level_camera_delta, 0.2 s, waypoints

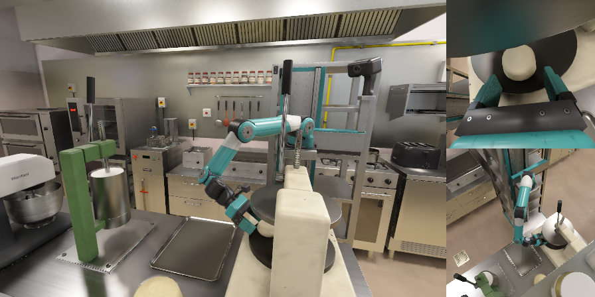R 115 438 682, 76 50 -43, -49 0 -87, 78. Camera 592, 0 24 97, 100 0 0

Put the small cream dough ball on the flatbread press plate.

R500500500500500501460
